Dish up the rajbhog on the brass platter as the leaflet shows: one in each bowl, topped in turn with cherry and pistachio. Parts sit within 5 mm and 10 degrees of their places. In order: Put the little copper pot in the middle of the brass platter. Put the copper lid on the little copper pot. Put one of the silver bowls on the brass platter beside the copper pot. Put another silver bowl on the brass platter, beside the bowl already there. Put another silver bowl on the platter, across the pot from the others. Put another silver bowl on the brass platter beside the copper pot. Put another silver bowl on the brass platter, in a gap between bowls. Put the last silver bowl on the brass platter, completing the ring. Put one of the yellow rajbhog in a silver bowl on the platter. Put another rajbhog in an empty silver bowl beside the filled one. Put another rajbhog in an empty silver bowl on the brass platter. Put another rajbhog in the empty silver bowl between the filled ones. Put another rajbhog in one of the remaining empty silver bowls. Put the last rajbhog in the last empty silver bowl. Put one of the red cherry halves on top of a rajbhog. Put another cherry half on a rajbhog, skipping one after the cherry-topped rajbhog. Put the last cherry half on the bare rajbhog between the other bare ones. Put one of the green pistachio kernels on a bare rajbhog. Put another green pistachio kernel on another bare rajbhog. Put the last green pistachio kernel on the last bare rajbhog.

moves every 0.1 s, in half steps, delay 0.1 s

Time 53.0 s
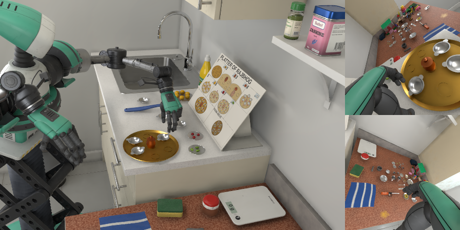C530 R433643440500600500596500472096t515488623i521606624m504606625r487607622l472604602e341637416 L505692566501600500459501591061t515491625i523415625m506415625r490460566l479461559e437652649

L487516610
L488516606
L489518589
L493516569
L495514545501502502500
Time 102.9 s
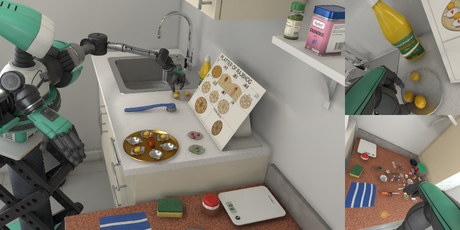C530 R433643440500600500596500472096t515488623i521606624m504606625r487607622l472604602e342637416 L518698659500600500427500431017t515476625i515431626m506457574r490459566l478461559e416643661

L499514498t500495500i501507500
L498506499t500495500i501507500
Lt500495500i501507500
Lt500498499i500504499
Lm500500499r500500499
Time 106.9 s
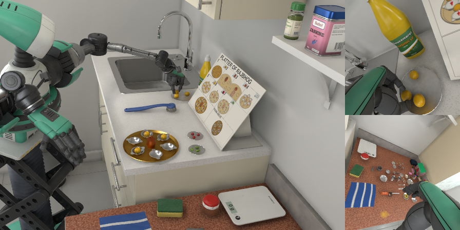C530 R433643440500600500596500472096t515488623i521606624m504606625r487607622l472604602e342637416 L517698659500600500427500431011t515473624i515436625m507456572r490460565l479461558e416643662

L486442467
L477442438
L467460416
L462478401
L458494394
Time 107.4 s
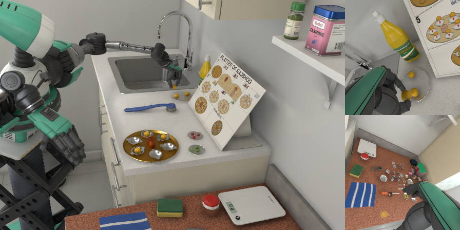C530 R433643440500600500596500472096t515488623i521606624m504606625r487607622l472604602e342637416 L511686646500600500427501431011t515473624i515436625m507456572r490460565l479461558e415643662

L460500393
L460502393
L459500391
L457500392
Re501500502 L457502392e547472476
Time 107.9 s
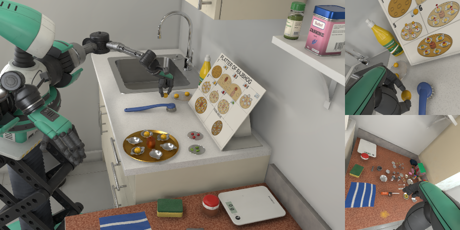C530 R433643440500600500596500472096t515488623i521606624m504606625r487607622l472604602e342637416 L501685619500600501427501431011t515473624i515436625m507456572r490460565l479461558e419641660

L457502392500500500500e554466470
L460498393e560464462
L460502393e565466452
L460500393e566462443
L458500394
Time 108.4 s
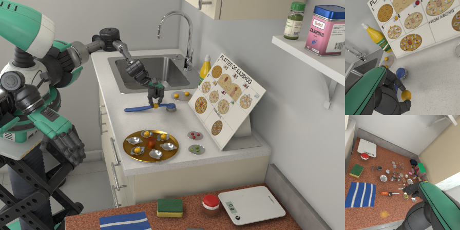C530 R433643440500600500596500472096t515488623i521606624m504606625r487607622l472604602e342637416 L489686588500600501427501431011t515473624i515436625m507456572r490460565l479461558e437631648

L458500394
L460500393
L460500393498500501500e558468408
L460502393e549454398
L461506395e537442391
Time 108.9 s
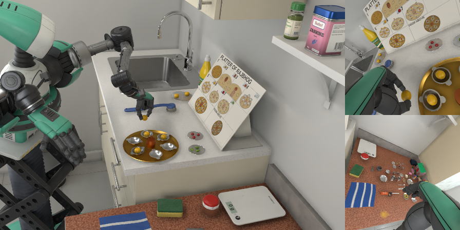C530 R433643440500600500596500472096t515488623i521606624m504606625r487607622l472604602e342637416 L479686561500600501428501431011t515473624i515436625m507456572r490460565l479461558e453622625

L463522403e531462393
L467538418e526490405
L478546446e521512437
L490546474
L497534490
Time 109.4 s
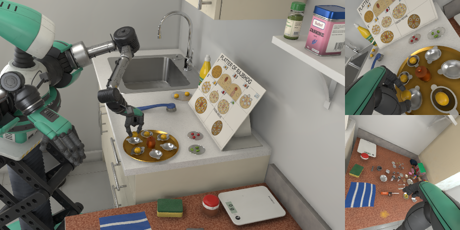C530 R433644440500600500596500472096t515488623i521606624m504606625r487607622l472604602e342637416 L472694543500600501428500431011t515473624i515436625m507456572r490460565l479461558e458618606

L498522499
hold
hold
hold
L502500499t500499500i500501500
L504500499t500499500i500501500
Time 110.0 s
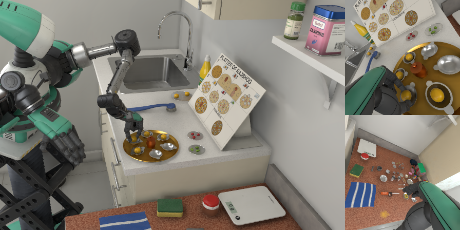C530 R433644440500600500596500472096t515488623i521606624m504606625r487607622l472604602e341637416 L472698543500600500428500431011t515473624i515436625m507456572r490460565l479461558e459621604

Lt500501500i500499500
Lt500502500i500498500
L500488500t500503500i500497500
L501476502t500504500i500495500
L504460513t500506500i500492500m500500501r500500501l500500501
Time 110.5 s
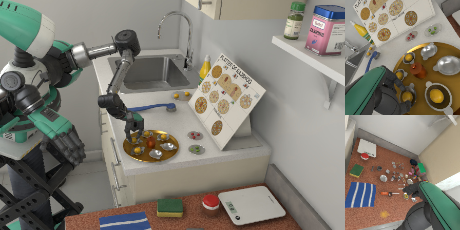C530 R433644440500600500596500472096t515488623i521606624m504606625r487607622l472604602e341637416 L472697542500600500428500431015t515475624i515434625m507456572r490460565l479461558e459620604

L511454530500496500500t500504500
L525458562500492500500m500500502
L536472587500490500500e471494586
L543486604500490500500e463502601
L543494608500492500500e459514594
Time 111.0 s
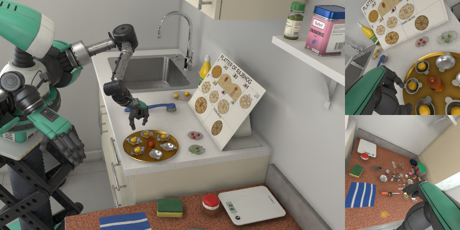C530 R433644440500600500596500472096t515488623i521606624m504606625r487607622l472604602e341637416 L477688554500600500431500428023t515480624i515426625m507457574r490460565l479461559e455618617

L543498610502492499500e455520588
L544500608502490499500e452526585
L544498608502490499500e449526576
L544498608502490499500
L544498608502490499500
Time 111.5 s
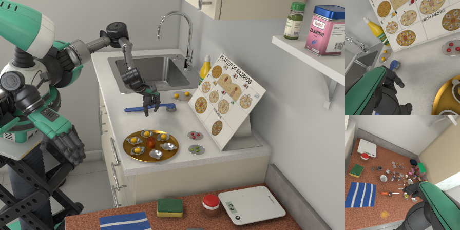C530 R433644440500600500596500472096t515488623i521606624m504606625r487607622l472604602e342637416 L488687581500600500436499423024t515480624i515426625m507457574r490460566l479461559e443623640

L544500608502490499500
L544500608502490499500
L544500608499490498500
L544498606499490498500
L544498608502490499500
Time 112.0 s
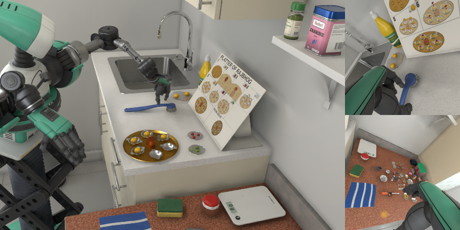C530 R433643440500600500596500472096t515488623i521606624m504606625r487607622l472604602e342637416 L500687609500600500443499418024t515480624i515426625m507457574r490460566l479461559e431632653

L546500607502490499500
L546502605502490499500
L543510604501490498500
L542518600501490498500
L535528583499492498500
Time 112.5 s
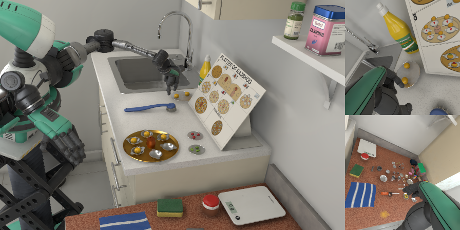C530 R433643440500600500596500472096t515488623i521606624m504606625r487607622l472604602e342637416 L511688636499600500451500413024t515480624i515426625m507457574r490460566l479461559e425637657

L526532559500494500500
L517530535502496499500
L509522516
L504510505
hold
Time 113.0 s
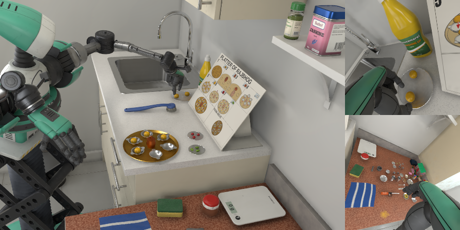C530 R433644440500600500596500472096t515488623i521606624m504606625r487607622l472604602e342637416 L517696651499600500455500411024t515480624i515426625m507457574r490460566l479461559e426638657

hold
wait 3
L501500498
hold
hold
L500498500
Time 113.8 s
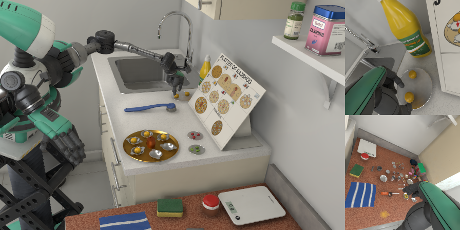C530 R433643440500600500596500472096t515488623i521606624m504606625r487607622l472604602e342637416 L517696651500600500455500411024t515480624i515426625m507457574r490460566l479461559e426638657

hold
L500506500t500494500i500505500
L498520501
L499524502t500494500i500505500
L499518502t500495500i500505500
L498510501t500496500i500505500
Lt500496500i500505500
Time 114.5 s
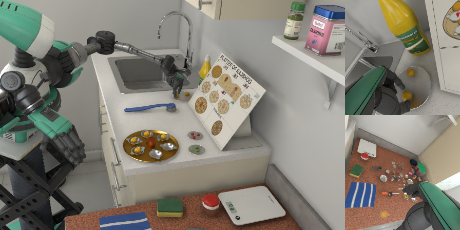C530 R433643440500600500596500472096t515488623i521606624m504606625r487607622l472604602e342637416 L517700651500600500455500411013t515473624i515432626m507457574r490460566l479461559e426639657

L500500500t500496500i500505500
L500500500t500499500i500502500
Li500502499m500500499
Lt500499499m500500498r500500499l500500499
L500496500
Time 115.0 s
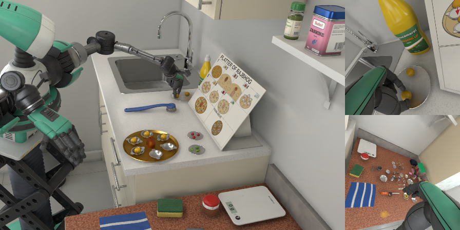C530 R433643440500600500596500472096t515488623i521606624m504606625r487607622l472604602e342637416 L517700651500600500455500411010t515471625i515436625m507456573r490460565l478461559e426639657

L500490500
L499474498
L498454492r500500499
L494442473
L489440443m499500502r500500502l501500501
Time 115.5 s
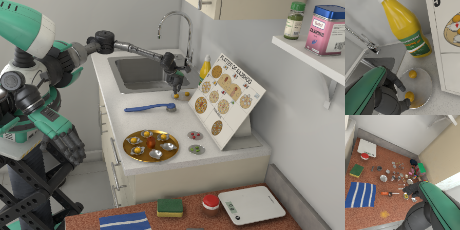C530 R433643440500600500596500472096t515488623i521606624m504606625r487607622l472604602e342637416 L517692649500600500455500411008t515470624i515437625m507456572r490460564l478461558e425638657

L489456434t500497500i500503500
L494480460
L499496488t500497500i500504500
L500500500t500497500i501504500
Lt500497500
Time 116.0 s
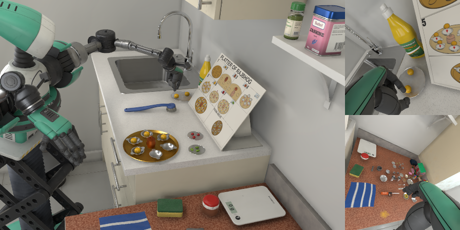C530 R433644440500600500596500472096t515488623i521606624m504606625r487607622l472604602e342637416 L515686640500600501455500411003t515467624i516441625m506457574r490460566l479461559e427637656

Lt500497500i501504500
Lt500497500i500504500
L500500500t500497500i500504500
Lt500497500i500504500
L504502505t500507500i499491500
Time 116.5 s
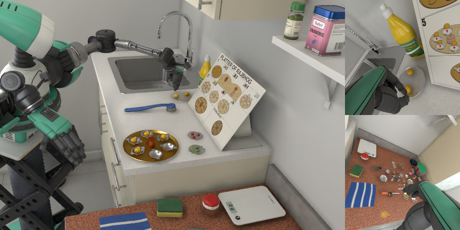C530 R433643440500600500596500472096t515488623i521606624m504606625r487607622l472604602e342637416 L515687640500600500455500411000t516462624i516447626m506456574r490460566l479461559e427637656

L510506514500496500500t499513500i498484500
L523512527500492500500t500517501i499480500
L535518540500488500500t500512500
L546522551500486500500
L551528558502484499500
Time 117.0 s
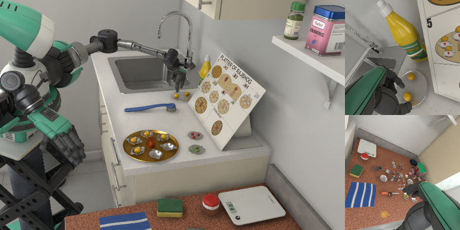C530 R433643440500600500596500472096t515488623i521606624m504606625r487607622l472604602e342637416 L522690648499600500462500408023t515479624i515426626m506456575r490460566l479461559e432636653

L547528553501486498500
L537524541501488498500
L525516528499492498500
L516510518
L507506510502498499500
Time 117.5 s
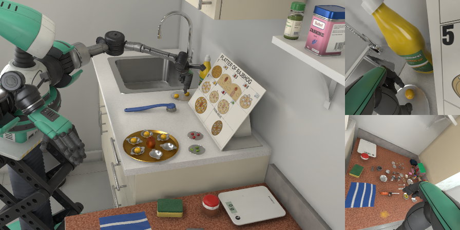C530 R433643440500600500596500472096t515488623i521606624m504606625r487607622l472604602e342637416 L530696657500600500470500404024t515480624i515426626m506456574r490460566l479461559e439636647

L504502505502498499500
hold
hold
hold
L498512501t500495501i500506500
L498524501
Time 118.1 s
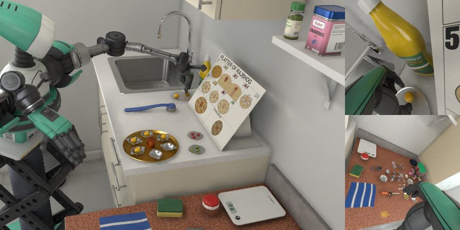C530 R433643440500600500596500472096t515488623i521606624m504606625r487607622l472604602e342637416 L531696658500600501471501404023t515480624i515426626m506456574r490460566l479461559e440636646

L500526500t500495500i500506500
L502516499t500494500i500506500e501498498
Lt500494500i500506500e501494498
Lt500495500i500506500
Lt500498499i500503499
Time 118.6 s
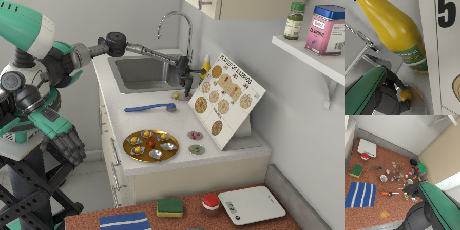C530 R433643440500600500596500472096t515488623i521606624m504606625r487607622l472604602e342638416 L531701658500600501471501404011t515472625i516435626m506456574r490460566l479461559e440637646

L498500501m500500499r500500499
Lm500500498r500500498l500500499
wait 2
L500498500
L500492500
L499484498
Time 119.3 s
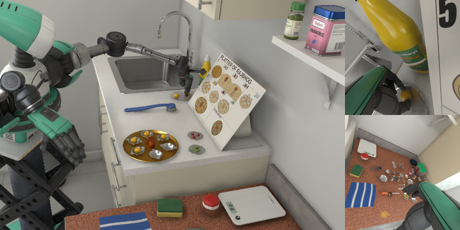C530 R433643440500600500596500472096t515488623i521606624m504606625r487607622l472604602e342638416 L531701658500600501471501404011t515472624i516436625m506456573r491460564l479461558e440636646

L497474488
L493468471
L488472439
L482482411
L479492394
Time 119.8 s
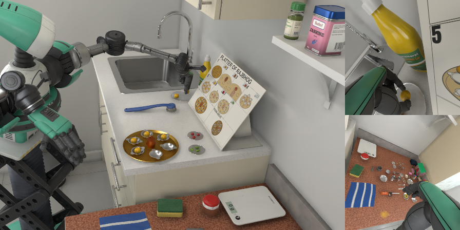C530 R433643441500600500596500472096t515488623i521606624m504606625r487607622l472604602e342638416 L530695652500600501471501404011t515472624i516436625m506456573r491460564l479461558e440635647

L477498388e516486483
L477500386
L478500383
L478502383
L476502384498500501500e532486459
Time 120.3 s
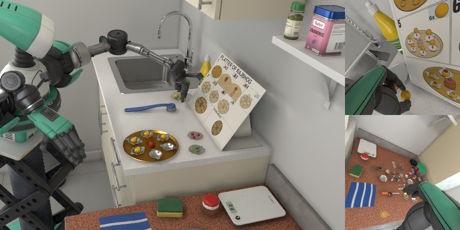C530 R433643440500600500596500472096t515488623i521606624m504606625r487607622l472604602e342637416 L524694624500600501471501404011t515472624i516436625m506456573r491460564l479461558e444633642

L477500386
L477500386
L477500386
L477500386
L479500385e533490430
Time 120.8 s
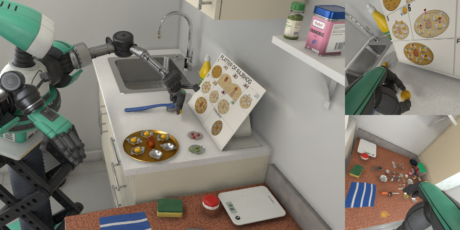C530 R433643440500600500596500472096t515488623i521606624m504606625r487607622l472604602e342637416 L518694594500600501471501404011t515472624i516436625m506456573r491460564l479461558e452631630

L479500385500500500500
L477500386
L477500386e524500418
L477500386e517486409
L477500386e511486405
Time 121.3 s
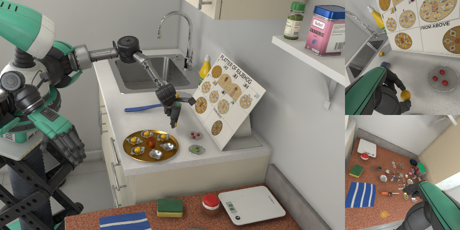C530 R433643440500600500596500472096t515488623i521606624m504606625r487607622l472604602e342637416 L512694562500600501472501404011t515472624i516436625m506456573r491460564l479461558e461629605

L478502390e506488400
L480506397e499490404
L484510417
L489514443
L493514471
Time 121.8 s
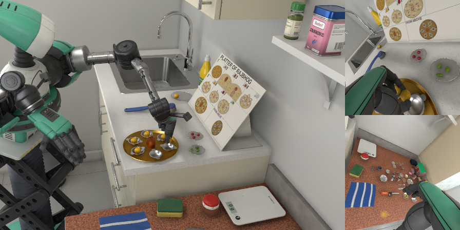C530 R433644440500600500596500472096t515488623i521606624m504606625r487607622l472604602e342637416 L507696538500600501472501404011t515472624i516436625m506456573r491460564l479461558e461628585

L497514490
L500508500
hold
hold
L500496500
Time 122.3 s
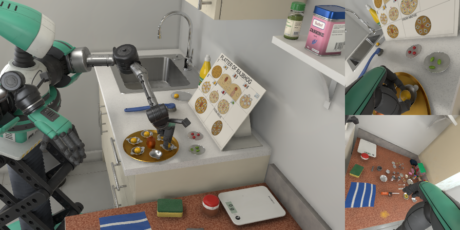C530 R433643440500600500596500472096t515488623i521606624m504606625r487607622l472604602e342637416 L506698534500600501471501404011t515472624i516436625m506456573r491460564l479461558e461630582

L500494500
L502494501
L505498503
hold
L502500499
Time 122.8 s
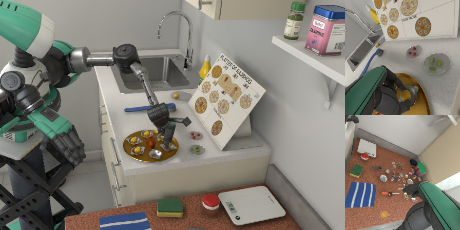C530 R433643440500600500596500472096t515488623i521606624m504606625r487607622l472604602e342637416 L507698535500600501472500404011t515472624i516436625m506456573r491460564l479461558e461630582

hold
hold
L500500500t500498500
L501502502t500499500i500501500
Lt500501500i500499500
L498500501t500501500i500498500
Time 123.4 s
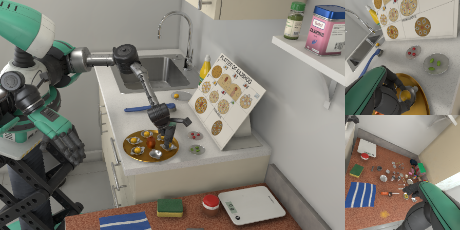C530 R433643440500600500596500472096t515488623i521606624m504606625r487607622l472604602e342637416 L507698534500600501471501404012t515473625i516436626m506456573r491460564l479461558e461630582

L498488501t500502500i500498500
L499474502t500504500i500495500
L502460514t500507500i499492500m500500501r500500501l500500501
L503454530e496466530
L507460565500498500500e494452556
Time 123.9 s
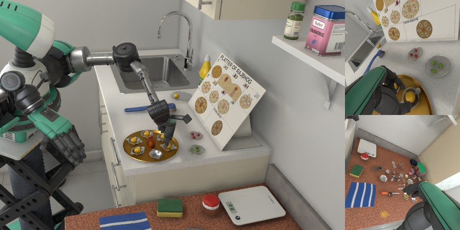C530 R433644440500600500596500472096t515488623i521606624m504606625r487607622l472604602e342637416 L507694535500600501471501404019t515477625i516430626m506456573r491460565l479461558e461628583

L508472596t500501500m500500501e490456580
L511484614500496500500e490474595
L509494616e487488598
L511496616e481492597
L509500616501498502500e477498592
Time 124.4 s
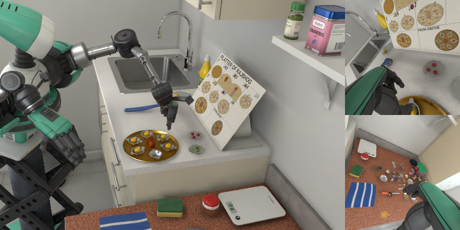C530 R433643440500600500596500472096t515488623i521606624m504606625r487607622l472604602e341637416 L510687561500600500473500404024t515481625i515426626m506456574r491460565l479461559e458619608

L509500616501496502500e474504587
L509498614e469510586
L509500616
L509498616502496499500
L509498616
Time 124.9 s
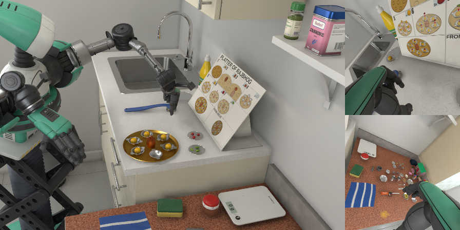C530 R433643440500600500596500472096t515488623i521606624m504606625r487607622l472604602e341637416 L512687588500600500474500403024t515481625i515426626m506456574r491460565l479461559e452621626

L509498614
L509500616500498500500e457514559
L511498616500496500500e459518552
L511500616
L509502614
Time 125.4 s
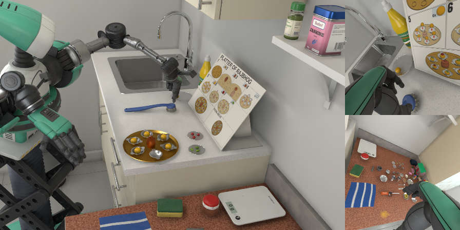C530 R433644440500600500596500472096t515488623i521606624m504606625r487607622l472604602e342637416 L514687618500600500477500403024t515481625i515426626m506456574r491460565l479461559e441625643

L508510612502498499500e466538539
L508520606502496499500e471534529
L507532588
L506534563
L503530537
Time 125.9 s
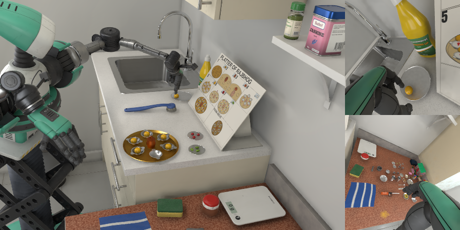C530 R433643441500600500596500472096t515488623i521606624m504606625r487607622l472604602e342637416 L517691645500600500479500402024t515481625i515426626m506456574r491460565l479461559e433633652

L502520520
L500510508
hold
hold
hold
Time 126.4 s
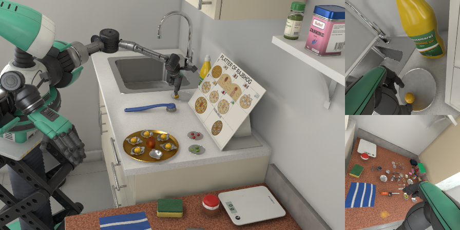C530 R433643440500600500596500472096t515488623i521606624m504606625r487607622l472604602e342637416 L517696651500600501479501402024t515481625i515426626m506456574r491460565l479461559e432635653

L499514496t500494500i500506500
L499526496
L497526497t500494500i500506500
L500516500t500495500i500506500
Lt500495500i500506500
L500502500t500495500i500506500
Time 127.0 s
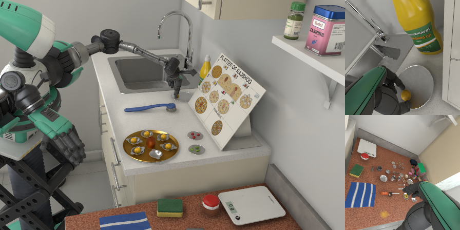C530 R433643440500600500596500472096t515488623i521606624m504606625r487607622l472604602e342637416 L517701650500600501479501402012t515473625i515434626m506457574r491460565l479461559e432636653

Lt500499499i500503499
Lt500499499i500503499m500500499
Lr500500499l500500499
Lm500500498
hold
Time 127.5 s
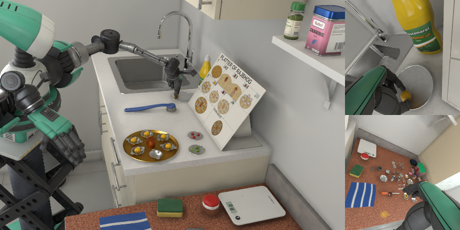C530 R433643440500600500596500472096t515488623i521606624m504606625r487607622l472604602e342637416 L517701650500600501479501402011t515473624i515436626m506456573r491460565l479461559e432636653

L498498501
L498492501
L500482500
L501464496
L498448486
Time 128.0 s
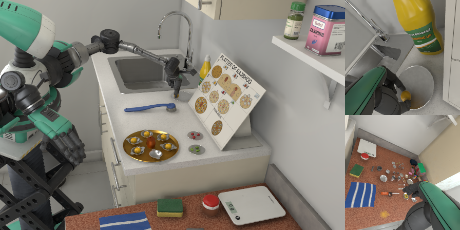C530 R433643440500600500596500472096t515488623i521606624m504606625r487607622l472604602e342637416 L517698650500600501479501402011t515473624i515436626m506456572r491460565l479461558e432636653

L491442457500498500500
L487446427
L484464403
L482482391
L480496383
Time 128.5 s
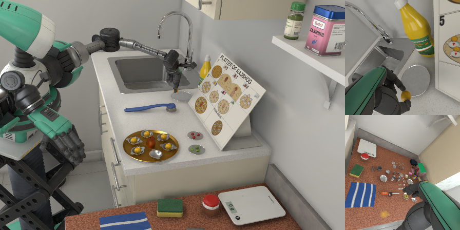C530 R433643440500600500596500472096t515488623i521606624m504606625r487607622l472604602e342637416 L515687637501600501480501402011t515473624i515436626m506456572r491460565l479461558e434633651

L480500383
L480500383e541476455
L478500383
L480498383
L480502383
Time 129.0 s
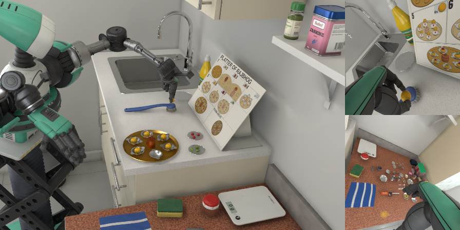C530 R433643440500600500596500472096t515488623i521606624m504606625r487607622l472604602e342637416 L509686608500600501480501402011t515473624i515436626m506456572r491460565l479461558e444628641

L480502383e542482431
L479500385498502501500e538472424
L480498385e534468417
L480500385e530466405
L480500385e525472403
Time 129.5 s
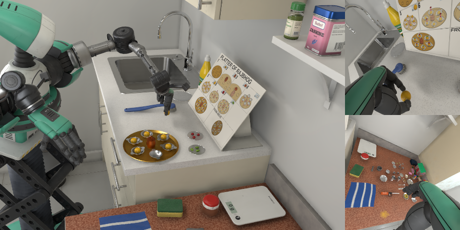C530 R433643440500600500596500472096t515488623i521606624m504606625r487607622l472604602e342637416 L504686578500600501480501402011t515473624i515436626m506456572r491460565l479461558e454623622

L480498385e517470397
L479498385e512482400
L479500385499500498500e506486394
L479502385e499492392
L480502385e493500393
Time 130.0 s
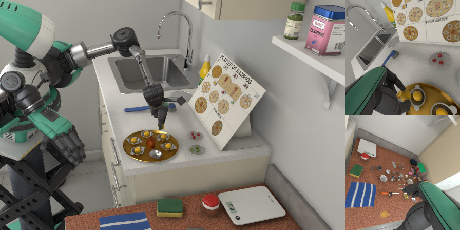C530 R433643440500600500596500472096t515488623i521606624m504606625r487607622l472604602e342637416 L498687545500600501480501402011t515473624i515436626m506456572r491460565l479461558e458616590

L480520391e493522400
L484534403e494532410
L489546436
L494542466
L497538490
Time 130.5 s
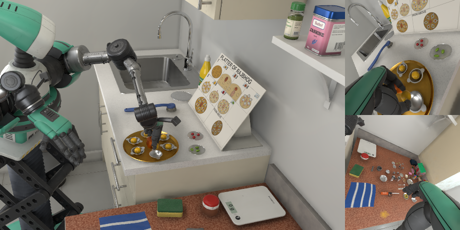C530 R433643440500600500596500472096t515488623i521606624m504606625r487607622l472604602e342637416 L494692522500600501480501402011t515473624i515436626m506456572r491460565l479461558e457622571

L499522498
L501510502
hold
hold
L500498500
